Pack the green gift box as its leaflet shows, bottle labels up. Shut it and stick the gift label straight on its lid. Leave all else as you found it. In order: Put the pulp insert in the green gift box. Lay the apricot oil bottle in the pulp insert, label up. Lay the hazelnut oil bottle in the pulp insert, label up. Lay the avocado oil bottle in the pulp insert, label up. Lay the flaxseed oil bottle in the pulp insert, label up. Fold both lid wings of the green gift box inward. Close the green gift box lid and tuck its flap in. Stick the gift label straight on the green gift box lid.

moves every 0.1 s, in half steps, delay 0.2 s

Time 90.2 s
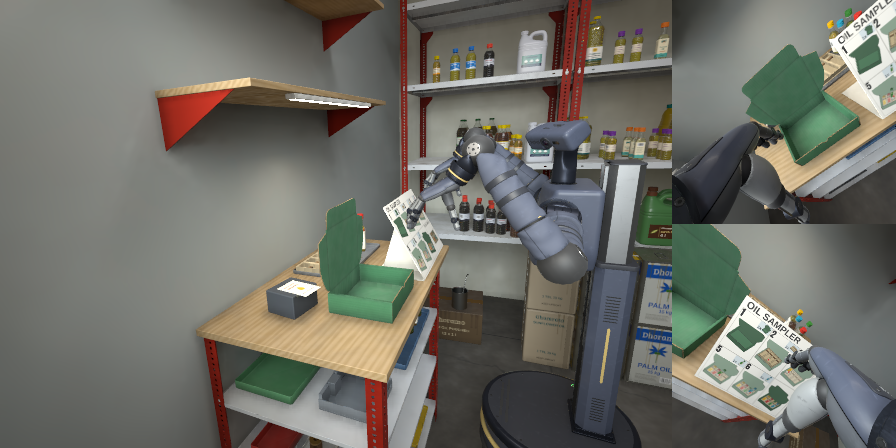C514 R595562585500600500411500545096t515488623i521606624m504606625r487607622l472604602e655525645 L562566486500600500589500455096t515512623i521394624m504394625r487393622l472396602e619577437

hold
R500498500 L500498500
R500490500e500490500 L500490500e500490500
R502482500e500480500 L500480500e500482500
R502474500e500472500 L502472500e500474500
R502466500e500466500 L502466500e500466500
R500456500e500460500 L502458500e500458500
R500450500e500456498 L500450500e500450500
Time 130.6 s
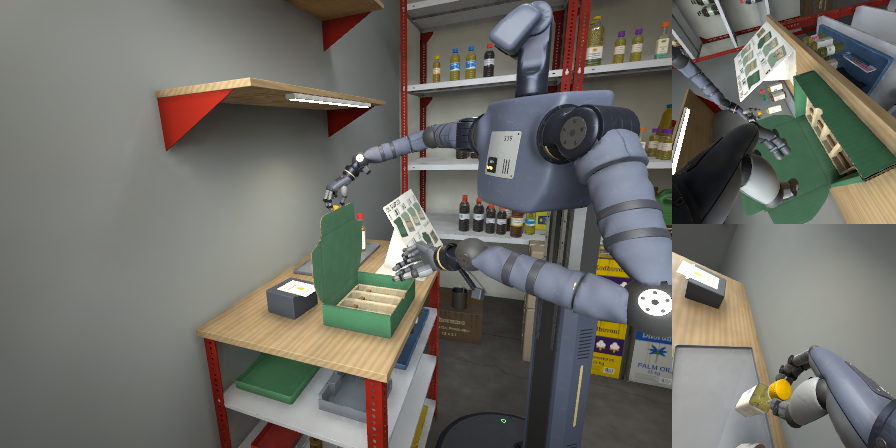C514 R495577616487599502411489455022t515527624i524565625m506564626r490541557l479540552e598511625 L536595474412542520477500403036t515479624i524428625m506428625r490459566l479461560e623575382

R573494395493422497500
R568496399495422496500
R559494400495422496500r500502499
R550494401496422498500
R544492402499424498500
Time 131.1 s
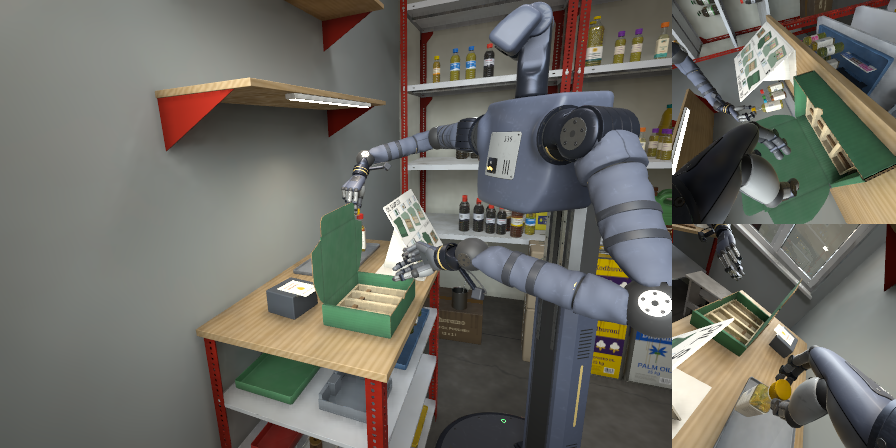C514 R515575587492599491462488408022t515527624i524565625m506564626r490542556l478542551e601512625 L536595474412542520477499403036t515479624i523428625m506428625r490459566l479461560e623576382

R537492402500424500500
R529492405498422501500e411488481
R522492405498422501500e399482470
R516492406499424503500e393480460 Le500494500
R510492405499426506500e392482448
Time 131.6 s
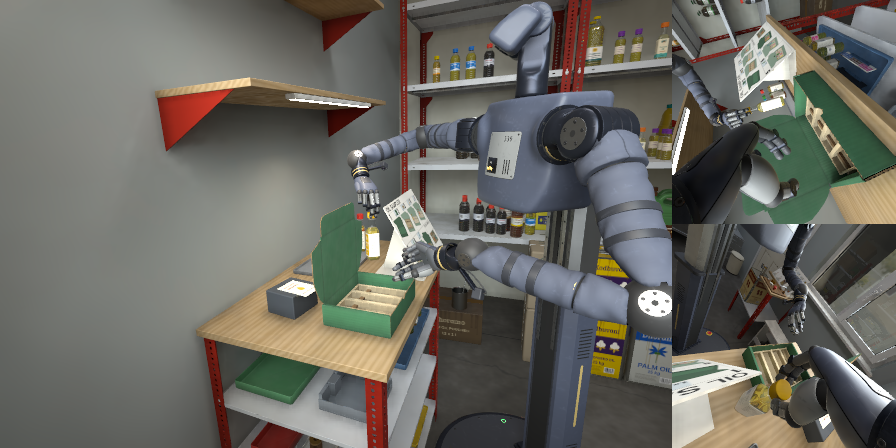C514 R527573561499599488533488406022t515527624i524565625m506564626r490543555l478542551e583510622 L536595474412542520477499403036t515479624i523428625m506428625r490459566l479461560e623575382

R504490407497426507500e393484438
R499492407497426509500e394486426
R496494405498426511500
R491494406500426514500t500519494
R487494406499426517500
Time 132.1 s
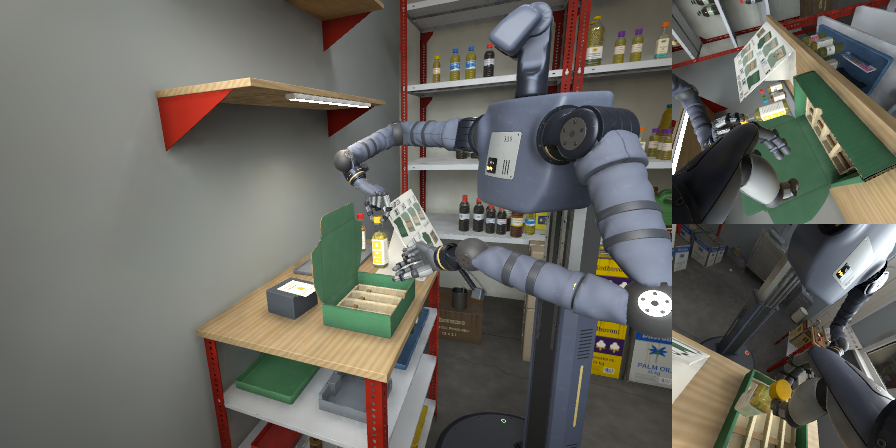C514 R529571535502599487587492452022t515527624i524565625m506564626r490543555l478542551e554506606 L536595474412542520477499403036t515479624i523428625m506428625r490459566l479461560e623576382

R484496406501426516500e421482382
R485498407503428515500e431484375
R485498407506428513500e444488370
R487500406508426512500e457490364
R488502408508426509500e469492358
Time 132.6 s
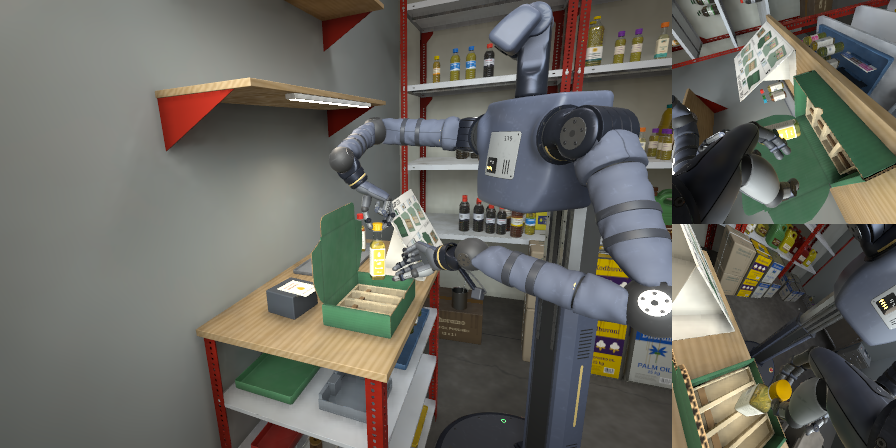C514 R526570509497599488598505520022t515527624i524565625m506564626r490543555l478542551e531502576 L535595474412542520477500403036t515479624i523428625m506428625r490459566l479461560e623575382

R491502408510426505500e483496356
R495504412512428500500e495504360
R498510420512434497500e505512372
R500532448509456496500e509520411
R501552476504480499500
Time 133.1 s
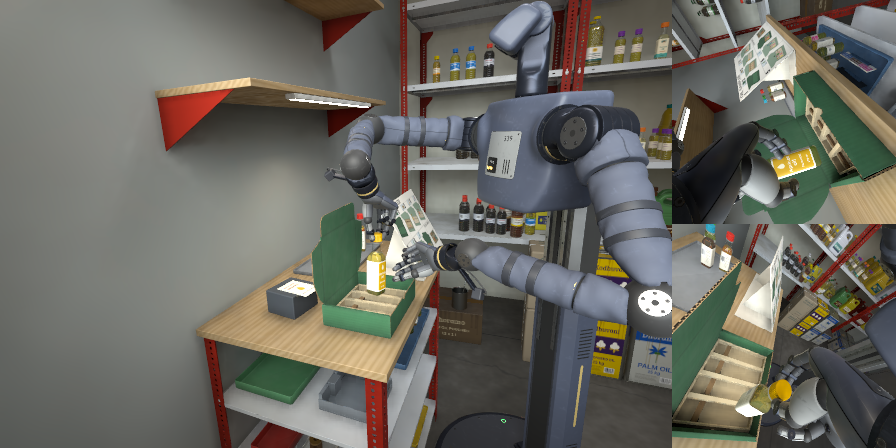C514 R523571484498600495561505579022t515527624i524565625m506564626r490543555l478542551e525501537 L536595474412542520477500403036t515479624i523428625m506428625r490459566l479461560e623575382

R499556496500494500500
R499546503498498501500
R501526502
R502508499
hold
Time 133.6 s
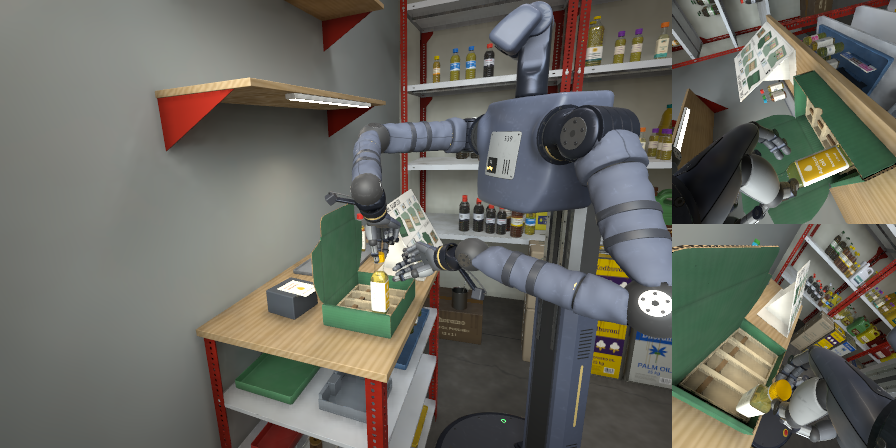C514 R523583477501600500542500591022t514527624i524565625m506564626r490543555l478542551e526509524 L536595474412542520477500403036t515479624i523428625m506428625r490459566l479461560e623576382

hold
R498508501502500499500
R497520502503500498500
R498530501
R500530500
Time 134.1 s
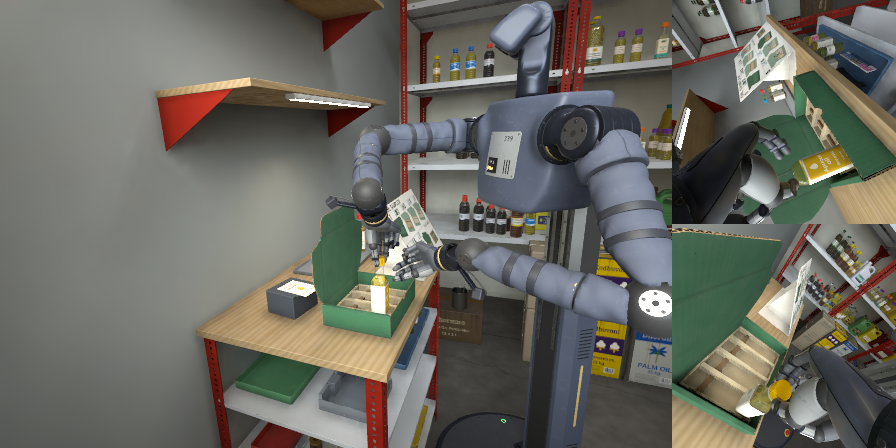C514 R523585477501600500542499591022t514527624i524565625m506564626r490543555l478542551e527510524 L536595474412542520477500403036t515479624i523428625m506428625r490459566l479461560e623576382

R502524499
R501516502
R501506502
hold
hold
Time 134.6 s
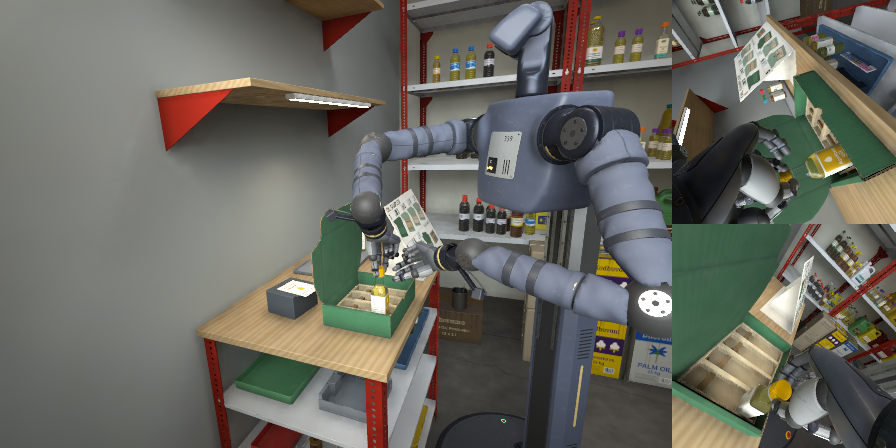C514 R523592477501600501542498591022t514527624i524565625m506564626r490543555l478542551e527515522 L536595474412542520477500403036t515479624i523428625m506428625r490459566l479461560e623576382

hold
R500500500t501514496i499493498m500491496 L496502501
Rt500505499i500498499m500497499 L489504502
Rt500499500i500501500m500501500 L486506504
R500496500t500498500i500503500m500502500 L486506504
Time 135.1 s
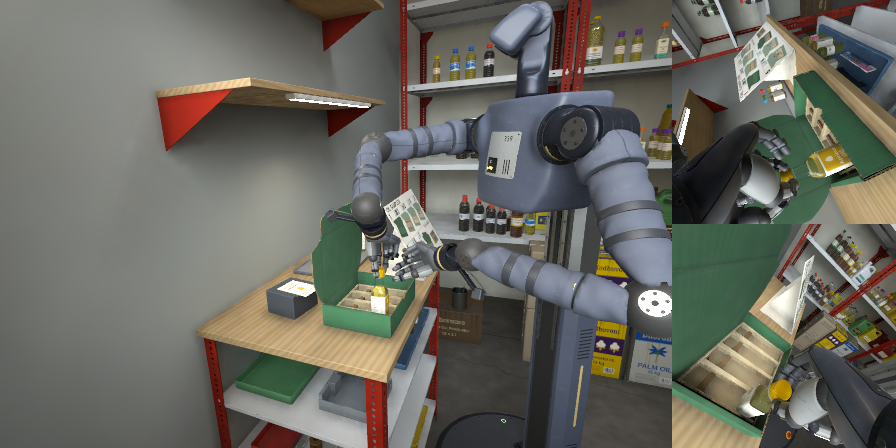C514 R523592477501600501542498591022t515527624i524565625m506564626r490543555l478542551e527515522 L535595474412542520477500403036t515479624i523428625m506428625r490459566l479461560e623576382

R500484500t500497500i500504500m500503500 L485508503
R500468500t500496500i500504500m500504500 L485506503503500501500
R500450500t500495500i500506500m500508499r500498504l500499504 L484506505
R501438502t501497500m500506499l500499503 L483508506
R501444502r500498507l501498506 L480510506
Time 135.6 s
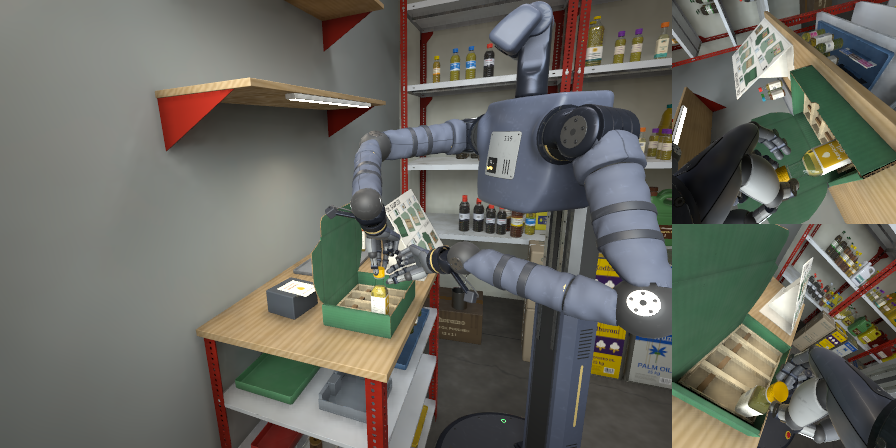C514 R523589477501600501542498591030t514523624i524569625m506568626r490543555l478542551e527513523 L531597475412542521477500403036t515479624i524428625m506428625r490459566l479461560e619576383

R500462500l500499503 L479512504
R500482500r500500503 L477510505
R500494500r500500502l500500502 L482508505
Rr500500502 L489504502
Rr500500502
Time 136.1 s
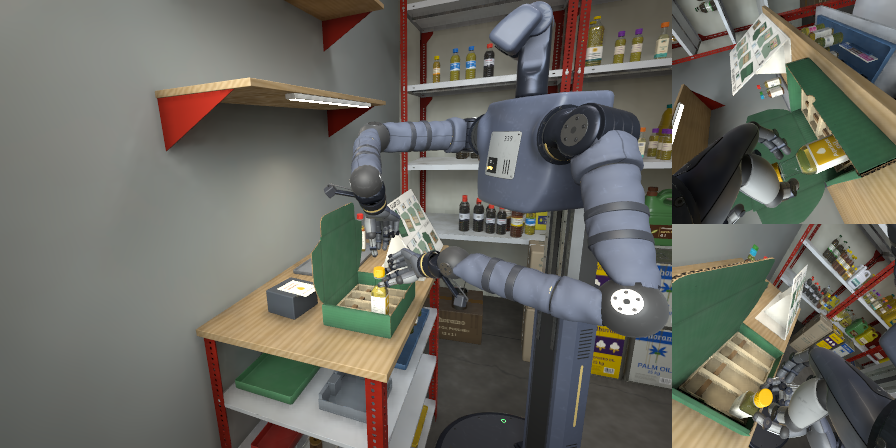C514 R523577477501600501542498591038t515520624i524573625m506574625r490541563l478540556e526507525 L526600476412542521477501403036t515479624i523428625m506428625r490459566l479461560e614576384

Rr500500502l501500502
L500500500
R499498503500502500500t500496500i500504500m500504500r500499501 Lt500496500i500504500m500505500
R493490514493510500500 Li500505500
R487480532483518499500m500503500 Lt500496500i500505500m500505500
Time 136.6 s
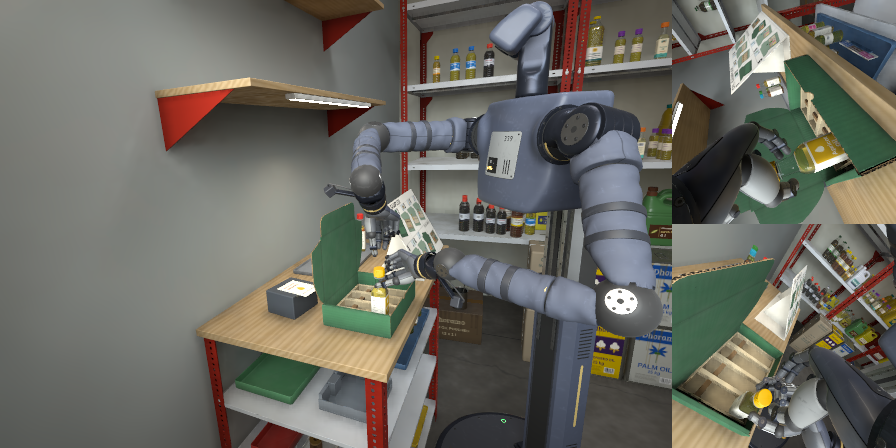C514 R523577477501600501542498591038t515520624i524573625m506574625r490541566l479539559e526507525 L524600477412542521477501403036t515479624i524428625m506428625r490459566l479461560e613576385

R482468560471534495500e490482614 L499500503t500496500i500505500m500505500
R481460584461548492500e500480655 Li500505500m500505500
R487460597461558487500 Lt500497500i500506500m500505500
R498464597464562481500 Lt500496500i500506500m500506500
R512474595470564476500 Lt500501500i500500499m500506500
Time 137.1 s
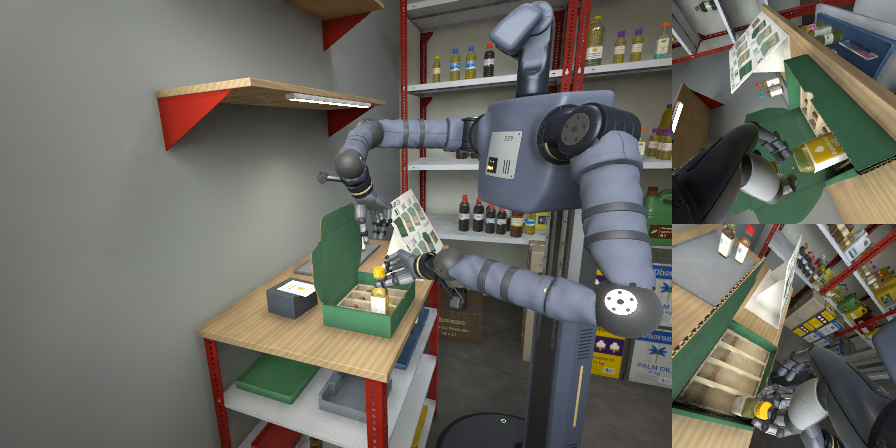C514 R519570488502598481564513576046t515516624i524577625m506577625r490540566l479540559e525504549 L524600477412542521477501403023t515473624i524435626m506435626r490459566l479461560e613576385

R521480594475564473500e567516643 Lt500496499i500503499m500502499
R526486595480566473500e580516634 Lt501487497i499506498m500504497r500500498l500499498
R530488597483566470500e593520625 Lt502479494i499509497m499506496r500500497l501500497
R530492605485566469500e605514613 Lt502479494i498510497m499508496
R526494610485566469500e619514602 L499500503499502498500i498511496m499509496r500500497l501500497
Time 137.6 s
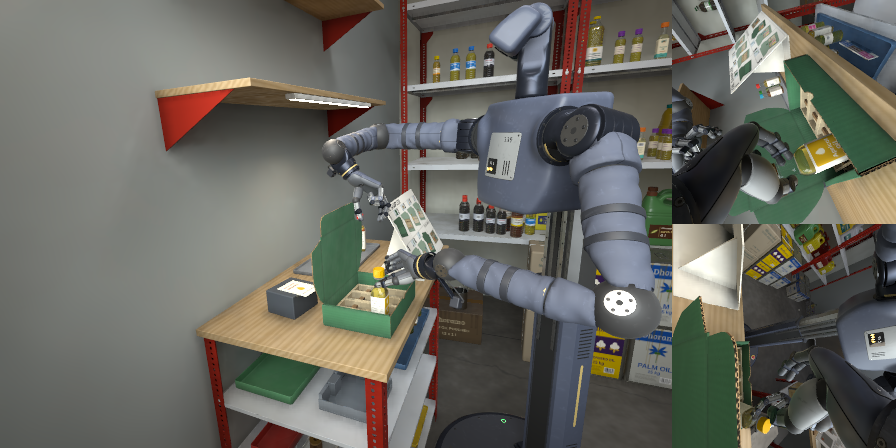C514 R522563513501589454597510521046t515516624i524577625m506577625r490540566l479540559e540508591 L524600477412542521477501403019t515473624i524438625m506439625r490459566l479461559e613576385

R521494613488566470500e623510587 L489498505493500490500i498511497r500500497
R516496616490566470500e624506570 L474494512490500480500l500500498
R509502623494566473500e618502552 L462494518486500471500t503480494r500500497l500500498
R503506629497562473500 L452494522483500463500
R498512630501558476500 L443500525478500455500r500500497l500499498
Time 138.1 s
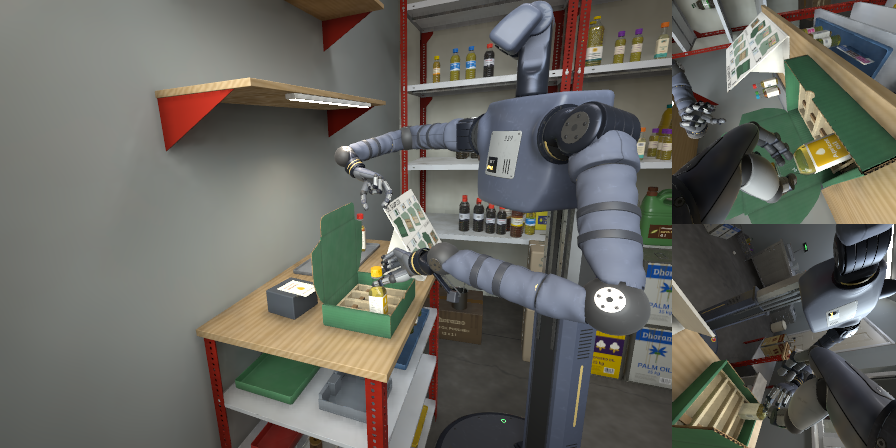C514 R528561543493583445589481459046t515516624i524577625m506577625r490540566l479540559e572511618 L522600478415549520477498403017t515471624i523439625m506439625r490460561l479461555e608577387

R494518626506556477500 L436508530472500446500e375472576
R491522625510552479500 L440520529471500440500
R490524624514548481500 L450530525471500440500m500508497r500499498l500499499
R489526622517548482500 L462542518472502449500
R489528622520546482500e517502504 L468546513478504462500
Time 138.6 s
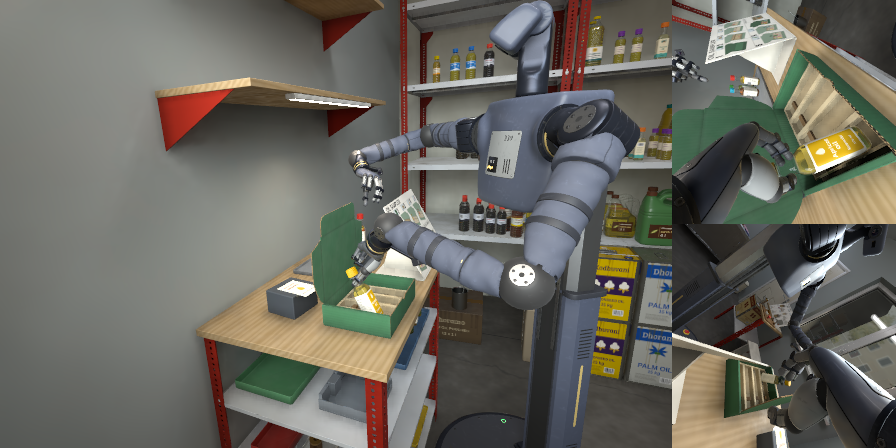C514 R526565579483587454548467419046t515516624i524577625m506577625r490540566l479540559e594510625 L507603485446584505474489404017t515471624i523439626m506439625r490460558l479460553e578571404

R489528622520546482500e504504502 L481550508485506481500i498511496r499499499l500499499
R488526620521546481500e493502500 L489548505493508497500
R488526620523544480500e480502499 L494544502499508506500
R486526619522544479500 L496540498501508509500
R485528617522544476500 L497530499502508506500
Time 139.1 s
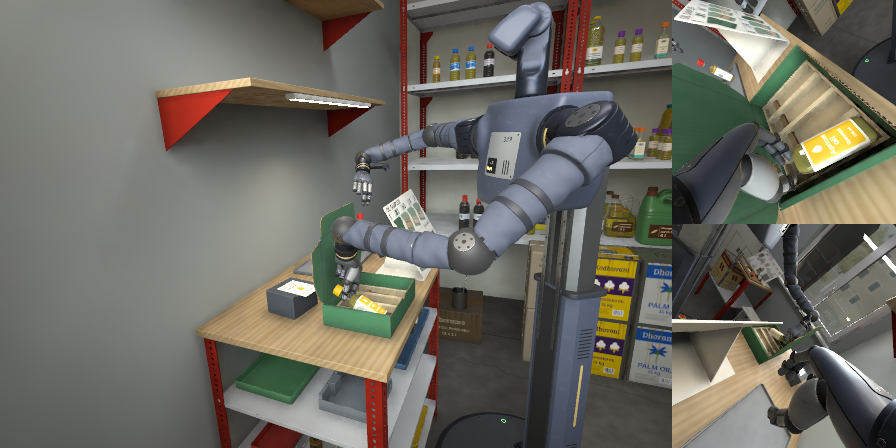C514 R522573614483596478503478403046t515516624i524577625m506577625r490540566l479540559e597510625 L501616488472596491465481408018t515471624i523439625m506438626r490458556l478458551e563563422

R487530609521542474500 L497524499
R489536571515528483500 L498520501501504502500
R495538532507510493500 L500518500
R498524508503502498500 L500510500
hold
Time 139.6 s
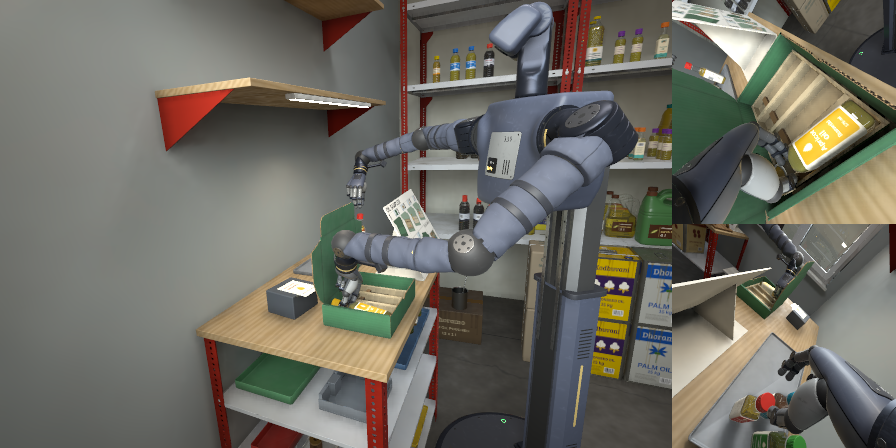C514 R520581643499600498464498407046t515516624i524577625m506577625r490540566l479540559e585513623 L500624488468595493461480410018t515472624i523439625m506438626r490458556l478458551e564564424

hold
hold
R499516498t500505500i500496500m500496500 Lt501485496i500508498m500508497r500499500
R499534496503500501500t500506500i500495500m500495500 Lt500495499i500503499m500503499
R499540496i500495500 Lt500501500i500499500m500499500r500501500
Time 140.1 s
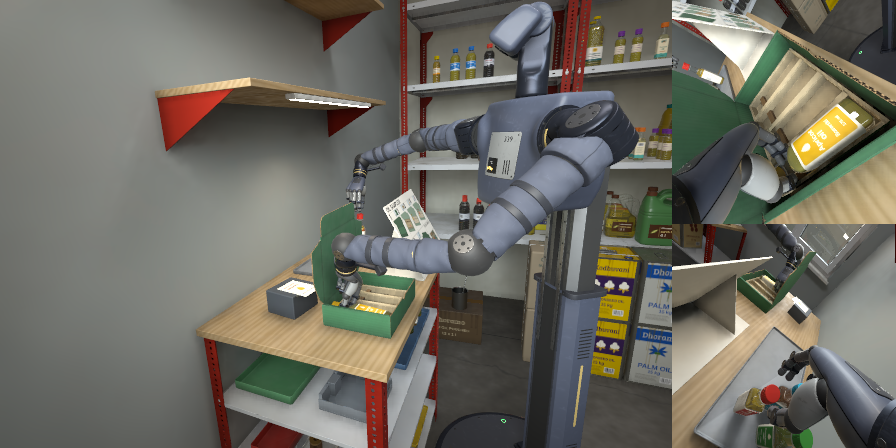C514 R520584645500600500463500407046t515516624i524577625m506577625r490540566l479540559e582514622 L500625489468595493460480410018t515472624i523439625m506438626r490458556l478458551e564565425

R501536497t500504500i500495500m500495500 Lt500502500i499498500m500498500r500501500
R500522500t500504500i500495500m500495500 Lt500503500i499497500m500496500
Ri500495500m500495500 Lt500504500i500496500m500496500
Rt500504500i500495500m500495500 Lt500504500i500494500m500493499r500501504l500502504
Rt500504500i500495500m500495500 Lt500502500i501494500r500501503l500501503
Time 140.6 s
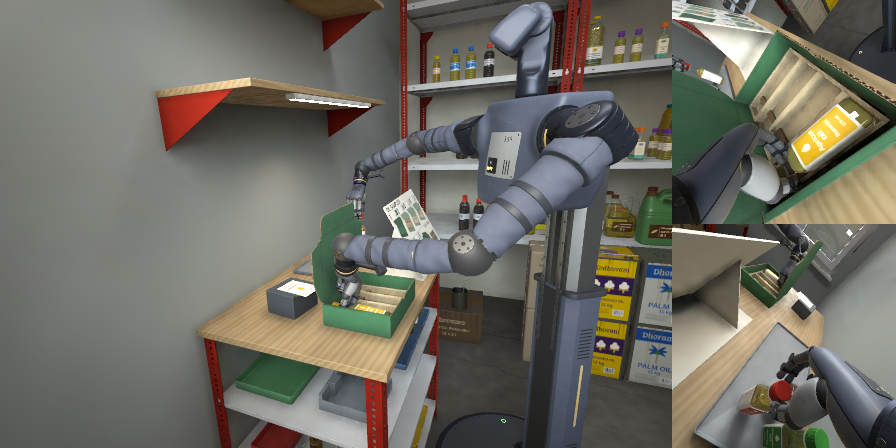C514 R519593644500600501463501407031t515523624i524570625m506570625r490540566l479540559e580517621 L500625489468594493460480410023t515474625i523437625m507436626r490459556l478458551e564565425

Rt500504500i500495500m500495500 Li501494500r500501507l501502506
Rt500501500i500499500m500499500 Li501494501l500500503
Rt500509498i499497499m500497499r500500499l500500499 L502500499t500501500i501493501l500500503
Rt501517495i498494498m500494497r500500497l500500497 L504494499m499499500r500500502l500500502
Rt502521494i498491497m499491496 L506488501i501493501r500500502
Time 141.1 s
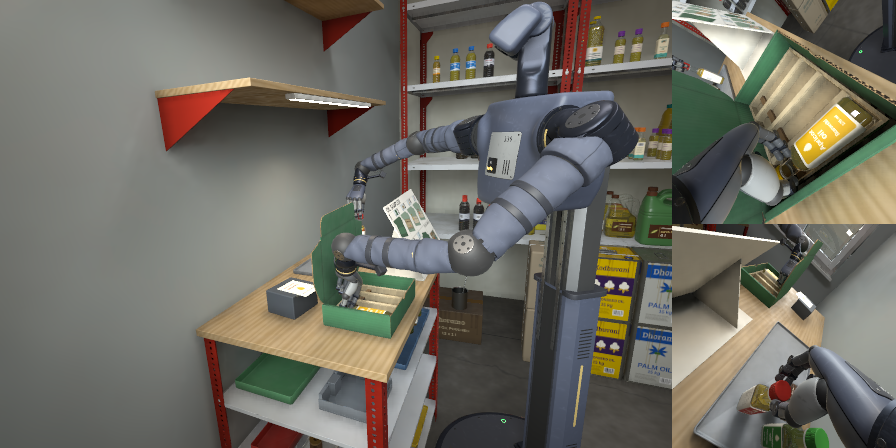C514 R519593644500600501463501407024t515525625i524565626m506565626r490540566l479540559e580517621 L500625488468594493460480410029t515476624i523433624m507430625r490460563l478460557e564565425

Rt502519494r500500497 L508478502t500502500i501493501r500500502
R502496499t502520494i499489497m499490496r500500497l501501498 L510472501m500501500l501500501
R501480497l501501498 L510468501i500501500
R497464492r500500497l501501498 L511468502i500504500
R490462466501500497500r500500497l500500498 L514472500501502502500l500501501
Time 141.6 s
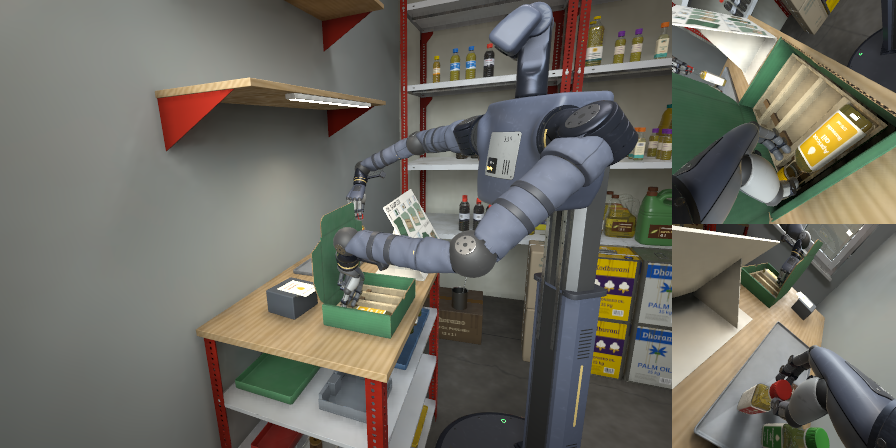C514 R520593644500600501463501407022t515528624i524565625m506565625r490540562l479540556e580517621 L501621489468594493460480410035t515477624i524425626m506429625r490460566l478460559e565565423

R480466432502500492500 L518474498504502507500
R473472400503498491500r500501497l500500498 L528478496510504515500
R473474382503494491500 L539482491517504522500
R478466374505490492500 L551480491523504528500
R486454376503490493500t501520494r499501499l500501499 L557478489525506531500
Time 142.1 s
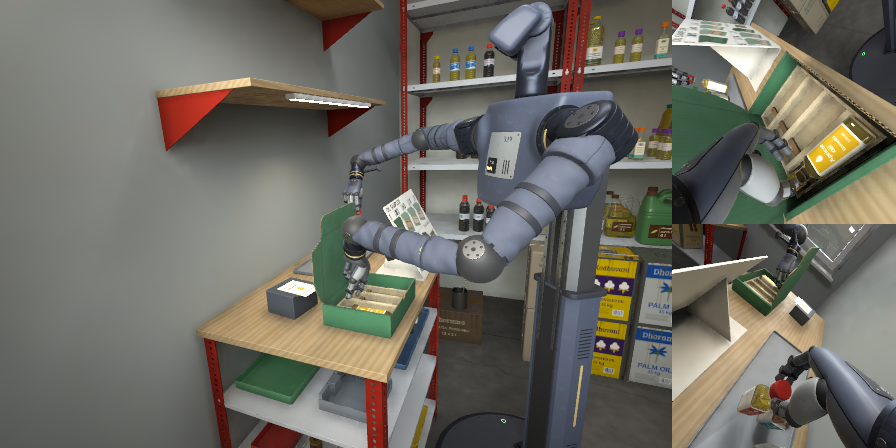C514 R516585631505600502464504407021t515528624i524564625m505565625r490540558l479540553e587512623 L506613489462592497460481411033t515477624i524429626m506430625r490460566l479461560e568566416

R496446381501488494500 L562476489526506533500
R503440384501486497500 L564474489526506533500
R511434388501486497500r500502499 L564472489526506533500
R515428390499488498500 L564472489526506533500
R518426393499490498500 L565470486525506531500
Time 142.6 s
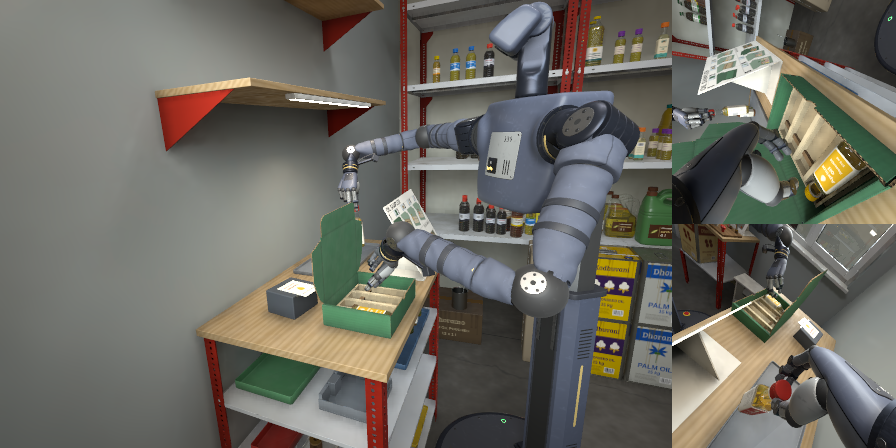C514 R513572598510599507474509404021t515528624i524564625m505565625r490541557l478542552e589511624 L520606488437576519460489409033t515477624i524429626m506430625r490460566l479461560e588575398

R522426395496494498500 L563470487524504530500
R525426395 L553474490521502525500
R525428395497502499500 L542480492516502518500
R525430395497506499500 L528488496510502512500
R525430395497510499500e462488489 L517494496505502508500e512494492
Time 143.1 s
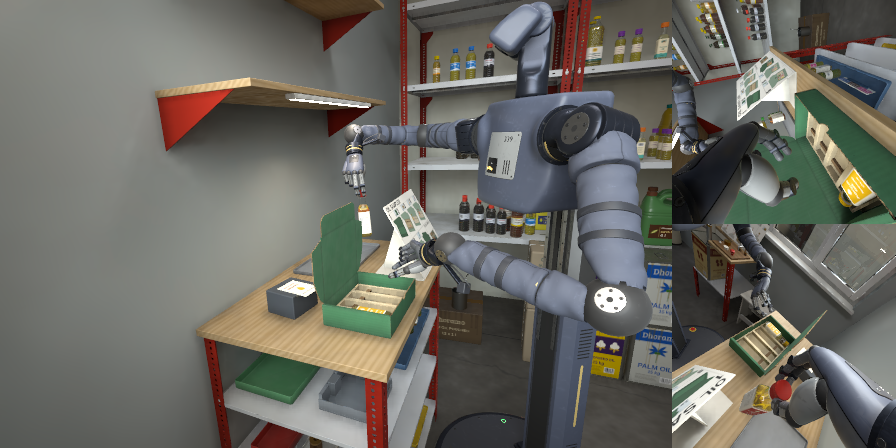C514 R519553569511599506482508402021t514528624i524564625m505565625r490543556l478542551e586510623 L537597485421549536458498409033t515477624i524429626m506430625r490460566l479461560e611576384

R526430393499514498500 Le508498495
R527432392499518498500 L502500499
R529438391499526498500
R526440390499532498500
R524446387502544499500
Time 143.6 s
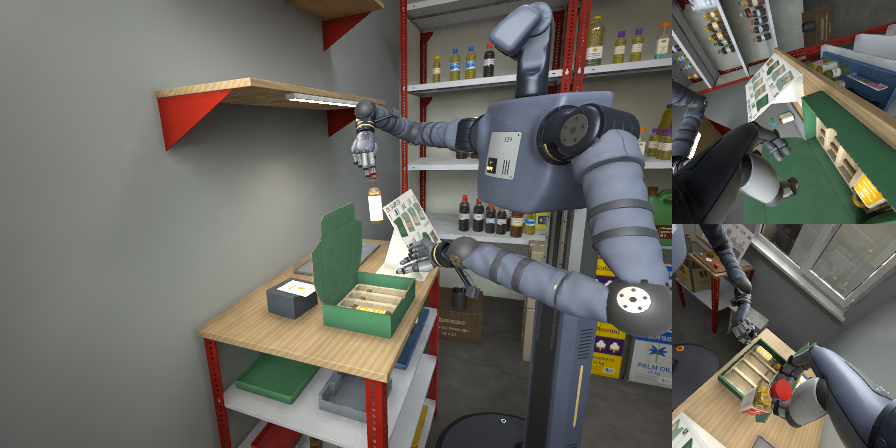C514 R527534540511599505472508404021t514528624i524564625m505565625r490543556l478542551e574507619 L541595485418542539457500410033t515477624i524429626m506430625r490460566l479461560e615574381

R520454387506556501500e411444433
R512474401508564502500e420432425
R505496420511570502500
R497518444512574504500
R490534463513574506500
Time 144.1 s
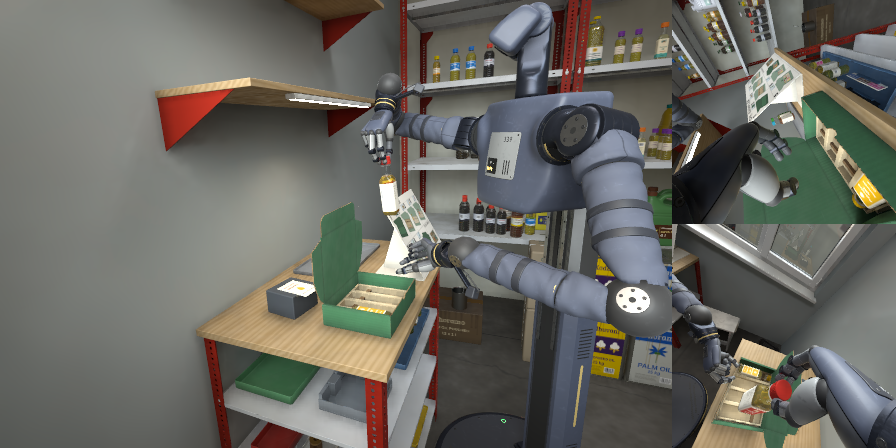C514 R533521510512599504433511426021t514528624i524564625m505565625r490543556l478542551e553494603 L541595485418542539457500410033t515477624i524429626m506430625r490460566l479461560e615574381

R486552475513574506500t503520494l500500499
R484566479513574508500
R485582481511574510500e452488405
R489594479507572510500e460490397
R492608477503570512500e462500394
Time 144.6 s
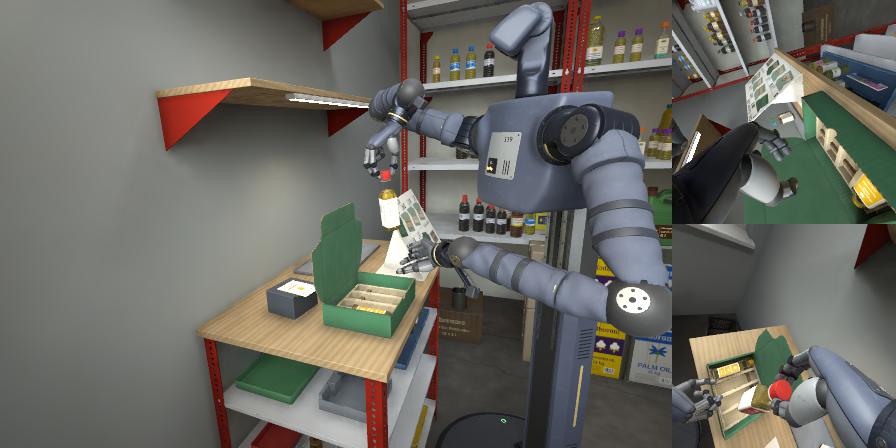C514 R531533500511599508402512487021t515528624i524564625m505565625r490543556l478542551e538483580 L541595485418542539457500410033t515477624i524429626m506430625r490460566l479461560e615574381

R495618474499566513500e467508388
R503618472494556513500e470532395
R508610471490544514500e473558415
R506594480492526510500e480562444
R503576493e487564473
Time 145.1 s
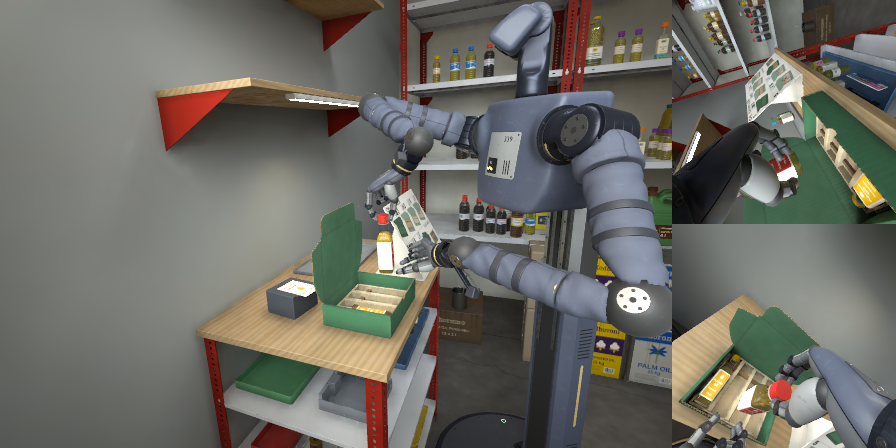C514 R529563493505600504412502547021t515528624i524564625m505564625r490543556l478542551e528485551 L541595485418542539457500410033t515477624i524429626m506430625r490460566l479461560e615574381

R503560501
R501546502
R500524500
hold
hold
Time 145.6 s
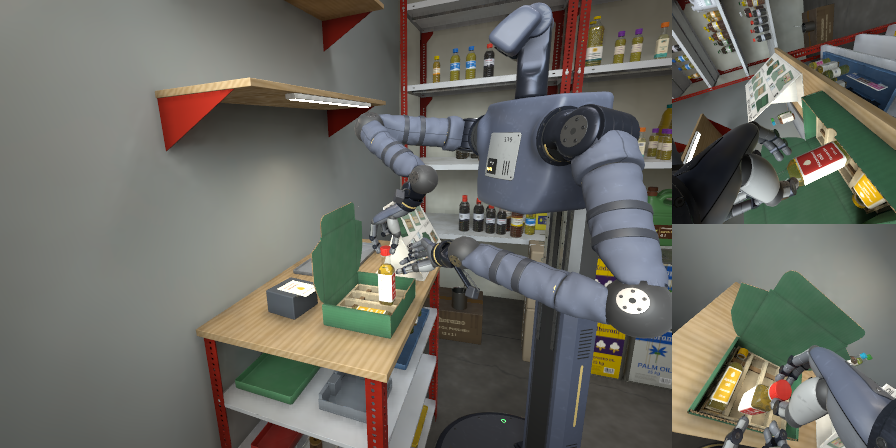C514 R529583490500600500418500557021t515528624i524564625m505564625r490543556l478542551e525500542 L541595485418542539457500410033t515477624i524429626m506430625r490460566l479461560e615575381

Ri498489496m501491497
hold
hold
R502510499 Lt500502500i500499500m500498500
R503522498498500501500
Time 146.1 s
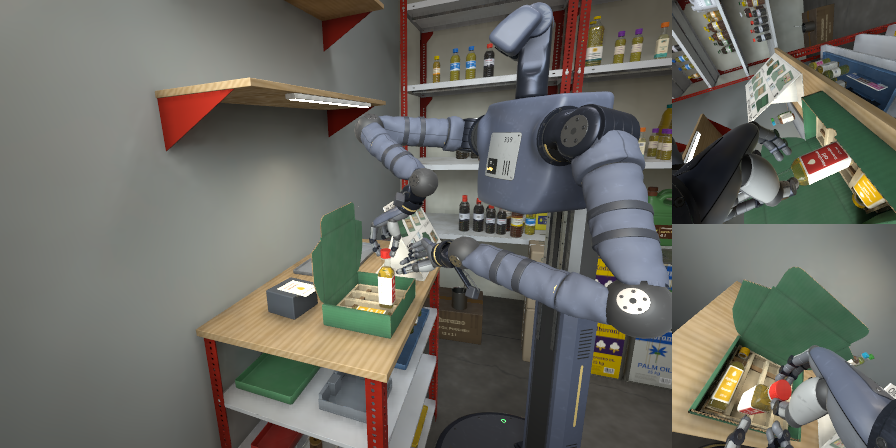C514 R529584490500600500418500557022t515528624i524564625m507565625r490543556l478542551e525501542 L541595485418542539457500410033t515477624i524429626m506430625r490460566l479461560e615575381

R502528499 Lt500501500
R500530500
R500524500
R500516500e498520504
R500506500e499518506 Le499496498
